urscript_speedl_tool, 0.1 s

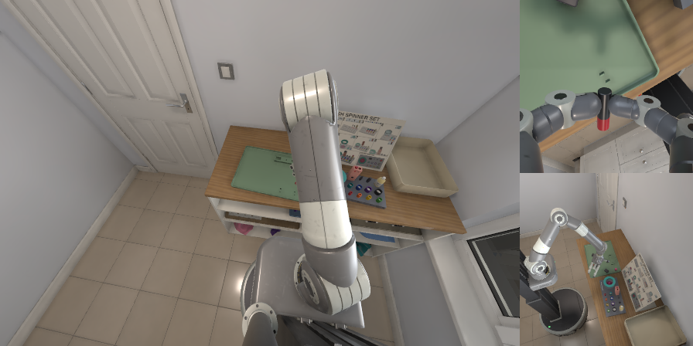R 213 766 474, -7 97 -21, 65 -12 -75, 6, tips 0 -17 158, 30 108 171, 0 12 160, -30 94 176. Base. Camera 1724, 0 83 56, 100 0 0

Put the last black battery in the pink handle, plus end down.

speedl(in_tool([0.089, 0.086, -0.068, -0.15, 0.42, -1.05]), a=5)
rq_move(255)
set_thumb([0.000, 0.000, 0.000])
set_index([0.000, 0.000, 0.000])
set_middle([0.000, 0.000, 0.000])
set_ring([0.000, 0.000, 0.000])
set_base([0.000, 0.000, 0.00])
